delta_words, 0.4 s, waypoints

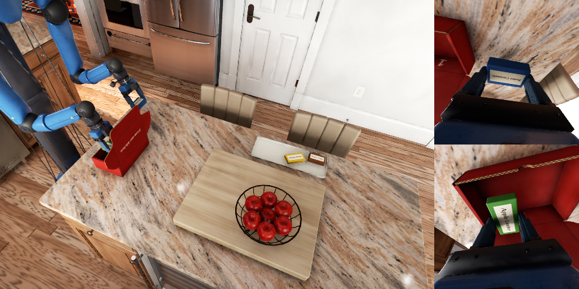R -481 1001 867, 30 94 -13, 38 0 92, 49. L -408 967 1171, 39 91 -17, 40 0 91, 79. Base. Camera 1123, 3 75 67, 100 -4 0

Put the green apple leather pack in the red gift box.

R right 2 down 35 near 1 tipaway 0 close 2 L right 0 close 2 B500500500
